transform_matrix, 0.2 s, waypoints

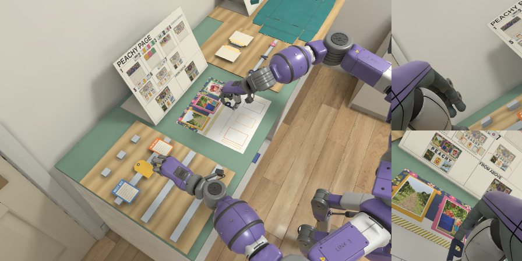R 643 -33 64, 0 0 -100, 100 -7 0, 18, tips 15 24 124, 15 71 125, 7 44 68, -10 41 61. L 695 357 104, 71 1 -71, -71 -1 -71, 20, tips 15 -30 125, 24 -65 125, 6 -65 125, -10 -40 66. Base. Camera 364 666 947, 30 -48 -82, -85 -53 0
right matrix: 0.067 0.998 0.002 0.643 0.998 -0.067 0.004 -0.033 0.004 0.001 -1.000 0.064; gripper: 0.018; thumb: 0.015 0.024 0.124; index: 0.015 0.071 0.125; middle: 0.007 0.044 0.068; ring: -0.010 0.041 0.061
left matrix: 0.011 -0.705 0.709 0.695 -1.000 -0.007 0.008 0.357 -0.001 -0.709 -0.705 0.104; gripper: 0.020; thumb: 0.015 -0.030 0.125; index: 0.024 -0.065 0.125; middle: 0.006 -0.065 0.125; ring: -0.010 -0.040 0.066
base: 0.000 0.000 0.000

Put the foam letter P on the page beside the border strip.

right matrix: 0.059 0.998 0.001 0.641 0.998 -0.059 0.003 0.022 0.003 0.000 -1.000 0.058; gripper: 0.003; thumb: 0.015 0.029 0.124; index: 0.015 0.067 0.124; middle: 0.007 0.044 0.069
left matrix: 0.010 -0.705 0.709 0.695 -1.000 -0.007 0.007 0.357 0.000 -0.709 -0.705 0.104; thumb: 0.015 -0.029 0.125
